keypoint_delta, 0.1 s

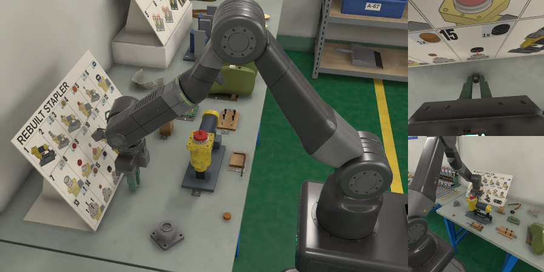R -181 855 869, 0 100 0, 21 0 98, 16. Base. Camera 1673, 0 62 78, 100 -1 0

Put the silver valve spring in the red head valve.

R500500500501500505499500495
